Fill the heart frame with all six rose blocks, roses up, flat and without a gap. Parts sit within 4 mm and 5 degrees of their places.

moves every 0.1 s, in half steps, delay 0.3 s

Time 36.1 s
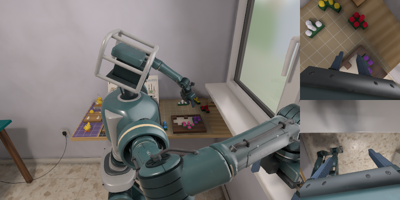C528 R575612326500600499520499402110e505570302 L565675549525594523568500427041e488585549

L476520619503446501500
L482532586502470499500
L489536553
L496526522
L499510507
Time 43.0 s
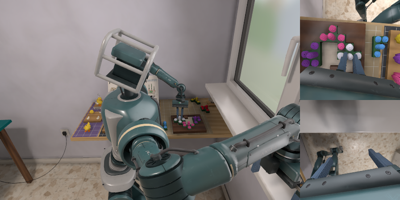C528 R575612326500600499520499402110e505570302 L541686518492594467402499520017e485593552

L499508494
L500510496
L500508500
L500504500
hold
hold
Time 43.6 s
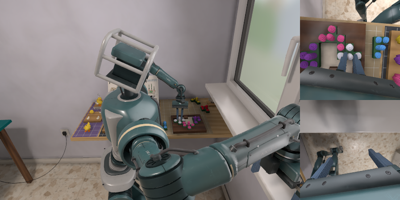C528 R575612326500600499520499402110e505570302 L541688517492594467402499521017e486593552

L500500500500500500511
hold
hold
hold
hold
hold
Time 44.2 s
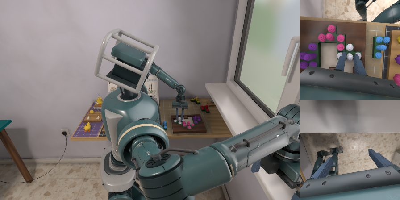C528 R575612326500600499520499402110e505570302 L541688517492594467402499521028e486593552

L500482500
L497460499500502500500
L484440495500508500500
L463434490502518499512
L431456484504528498500
L405486478506536499500
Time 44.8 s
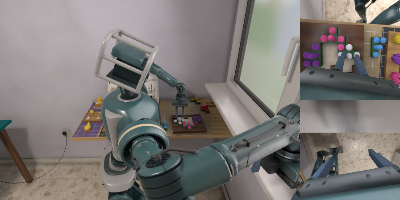C528 R575612326500600499520499402110e505570302 L540681516491594467403499523028e482591553

L399512476504536500500
L412526479504530500500
L440536484503518501500
L468538490
L486526496
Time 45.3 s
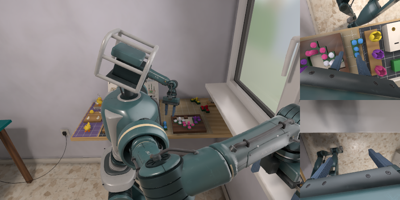C528 R575612326500600499520499402110e505570302 L518678511485595474413499549040e462601556

hold
hold
hold
hold
L500514500
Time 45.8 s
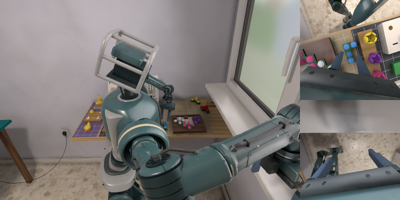C528 R575612326500600499520499402110e505570302 L514683510484595475414499551040e460605556

L500528500
L500536500
L502534499497500499489
L502524499
L500512500
hold
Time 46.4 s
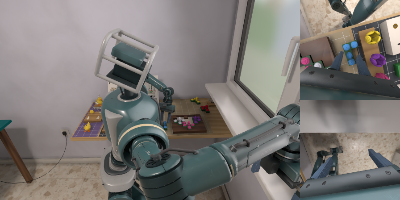C528 R575612326500600499520499402110e505570302 L514689510484595475414499551038e465601556

hold
hold
L500500500500500500484
hold
L500502500
hold
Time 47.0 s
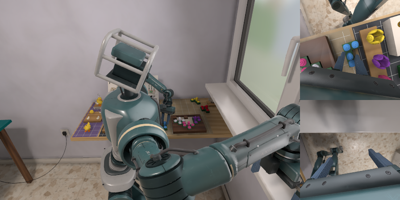C528 R575612326500600499520499402110e505570302 L514691510484595474414500551029e466601556

hold
L500502500500500500495
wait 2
L500478500
L502452499500498500500
L509426500500488500500
L517414502501474502500
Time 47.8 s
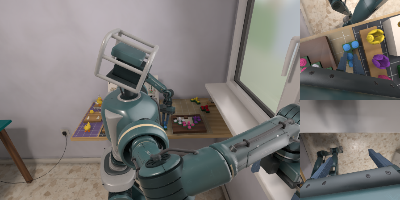C528 R575612326500600499520499402110e505570302 L514690510484595474414499551018e464602556

L528428506500446500500e456588494
L536452508500422500500e468590490
L540472511500406500500e478564489
L545480513500404500500
L547490512500406500500
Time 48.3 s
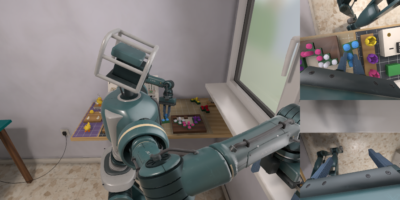C528 R575613326500600499520499402110e505570302 L519673510492595471403500526018e453619555

L549494512500406500500
L548496513500406500500
L546498514500406500500
L547500516500406500500
L547500516500404500500e548378506
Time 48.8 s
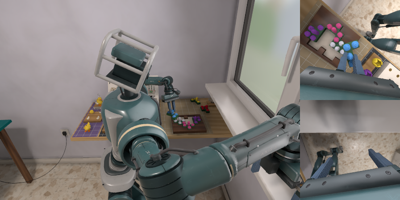C528 R575612326500600499520499402110e505570302 L531669514516596476418499443018e453621554

L545498517500404500500e563372496
L544500515500406500500e577390487
L542500516499406498500
L541500514499404498500
L540498515500404500500
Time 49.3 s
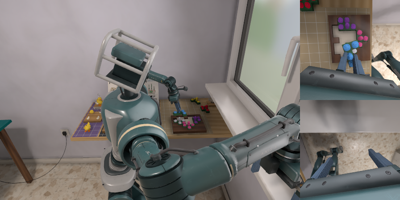C528 R575612326500600499520499402110e505570302 L543669518528596497489500401018e466593554

L540500515498406501500
L548508518498412501500
L553516519500424500500
L546528514500452500500
L531536508
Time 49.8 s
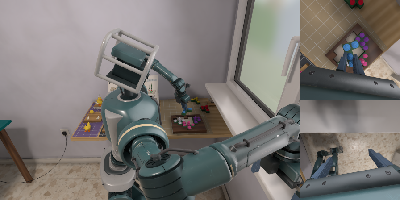C528 R575612326500600499520499402110e505570302 L554669522520596519567501426018e490579546

L515530503
L505518502
L500508500
hold
hold
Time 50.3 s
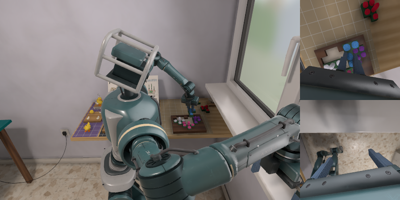C528 R575612326500600499520499402110e505570302 L563676525514596524585501448018e501581542

hold
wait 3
L500512500502500499500
L498526501504500498500
L498536501
L500536500
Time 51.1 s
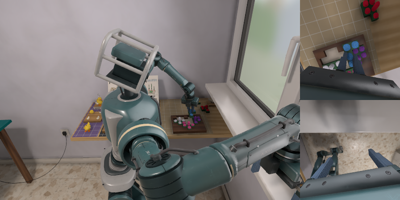C528 R574612326500600499520499402110e505570302 L562678525514596525585501448018e502581541

L500532500e512518501
L500522500e506516503
L500512500
hold
hold
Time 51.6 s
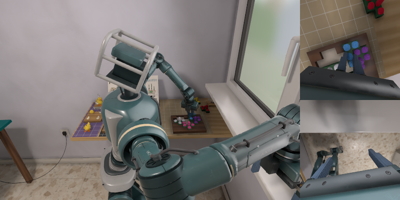C528 R575612326500600499520499402110e505570302 L562686525514596526585501448018e505585541

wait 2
L500504500
L502508499
L502510499
L500508500
hold
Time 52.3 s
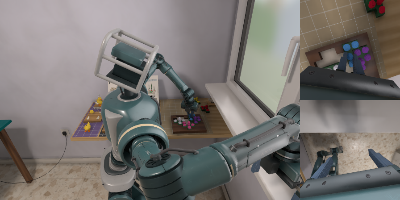C528 R575612326500600499520499402110e505570302 L562687525515596526585501448018e506586541

hold
hold
L500500500500500500511
hold
hold
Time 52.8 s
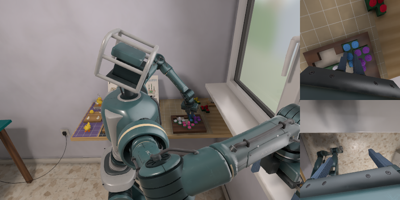C528 R575612326500600499520499402110e505570302 L562688525515595526585501448018e506586541

hold
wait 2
L500478500
L500450500
L500418500502502499500
L497398504502504499512
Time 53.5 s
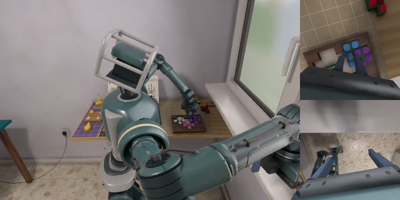C528 R575612326500600499520499402110e505570302 L562688525515596526585501448029e506585541

L489388517504506498500
L473394535505508497500
L451422562507510496500e389506538
L435454582508510494500
L434482585506510495500
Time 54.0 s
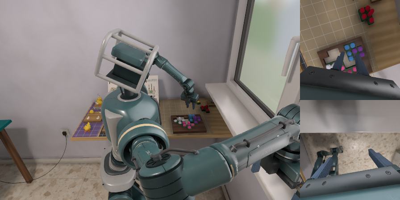C528 R575612326500600499520499402110e505570302 L561664527517595527584501445041e490576544

L443496573507508496500
L449502567508506498500
L462504561506506499500
L476504553504506498500e459670508
L484504551504504498500e483668493
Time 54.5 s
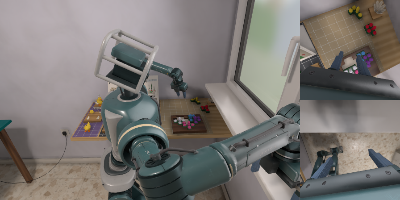C528 R574612326500600499520499402110e505570302 L546655546524592530578500438041e460594554

L481508553504502500500
L491504561505504497500
L524504576505508497500
L554504582507510496500e516440514
L554500560507506496500e525438514
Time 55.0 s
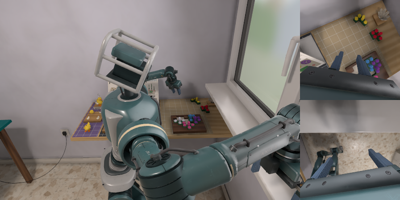C528 R575612326500600499520499402110e505570302 L541656559528591531575500433041e454628553

L539498536504502495500e525488505
L533498519503502496500
L533502516501504497500
L533502516502504499500e541552492
L533502516504504498500e540546490
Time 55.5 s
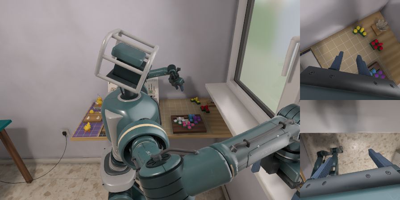C528 R575612326500600499520499402110e505570302 L551656574533588533571500429041e460623555

L546508519503504496500e548542488
L574518533503506494500
L599534543505510493500
L601554546506510495500
L586572543504508495500
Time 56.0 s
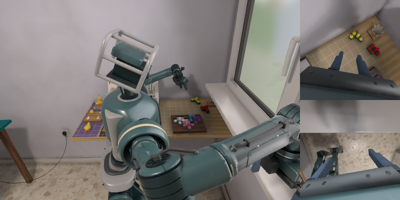C528 R574612326500600499520499402110e505570302 L562657579536587533568500426041e474635552

L568588539
L550588530504502498500
L532574522
L517552516
L505526509
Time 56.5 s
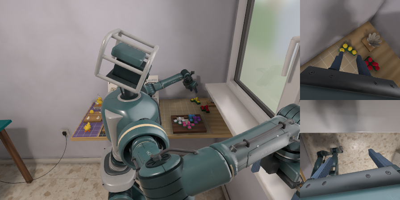C528 R575612326500600499520499402110e505570302 L584674590542585533563500422041e494642545

hold
hold
L500500500
hold
hold
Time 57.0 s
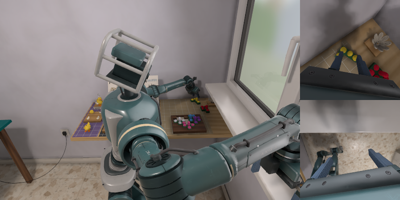C528 R575612326500600499520499402110e505570302 L588683592542584534562500422041e496643543

hold
L506512503
L511526508499500498500
L513532507
L511528508500500500489
L507520505
L504512503
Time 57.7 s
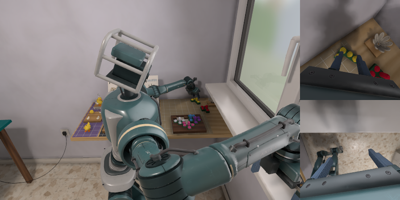C528 R575612326500600499520499402110e505570302 L589687593543584534562500422041e499644541

hold
hold
L501500502500500500483
hold
hold
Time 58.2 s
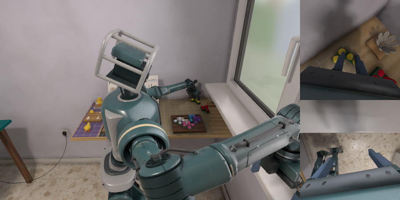C528 R575612326500600499520499402110e505570302 L591690594542584534562500422030e501644540

hold
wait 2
L495478496
L489452492
L476422481500508500500
L463410468500520500500
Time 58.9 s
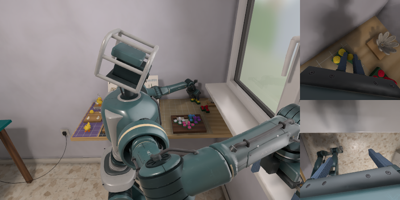C528 R575612326500600499520499402110e505570302 L591690594542584534562500422018e501643540

L443418447499548498500
L426440428500578500500
L411464413500596500500
L406486407498598501500
L411500413498586501500e395416524
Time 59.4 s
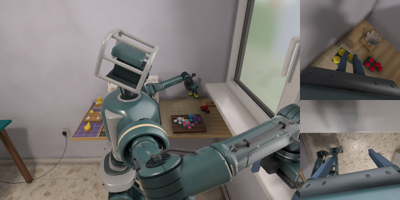C528 R575612326499600499520499402110e505570302 L581671585550584523542500409018e480639550

L420508420499572498500e415374520
L432528434499552498500
L447564451
L467584472498508501500
L485578490
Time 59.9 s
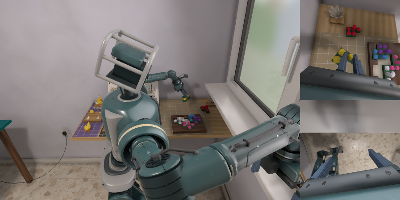C528 R574612326500600499520499402110e505570302 L558670564552584484470500405018e456613556

L495556498500500500500
L498532501
L500518500
L501516502
L501514502
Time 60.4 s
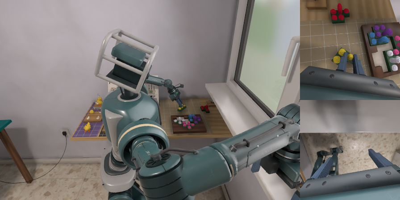C528 R575612326500600499520499402110e505570302 L552687558551584480463499407018e456614556

L500512500
L500508500
hold
L500500500
hold
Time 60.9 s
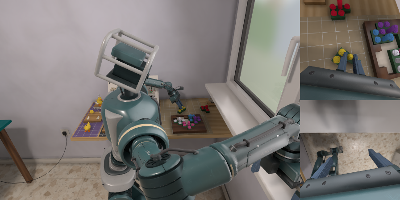C528 R575612326500600499520499402110e505570302 L552691558551584480464500407018e455618555

hold
L500500500500500500511
hold
hold
hold
hold
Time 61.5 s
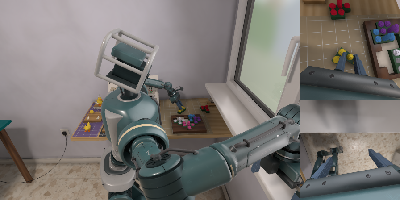C528 R575612326500600499520499402110e505570302 L552691558551584480464500407029e455618555

hold
L499484503501486502500
L499470503502472504500
L498474501501456506500
L497490499499444507500
L500496500499440507512
L500496500497432508500
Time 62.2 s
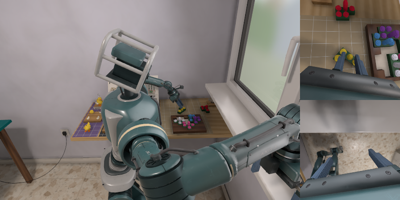C528 R575612326500600499520499402110e505570302 L552687559551585490481500402029e456609556

L500496500497422511500e499580498
L500496504497414511500
L502494504494408510500
L499496503491400509500
L498496501489396510500
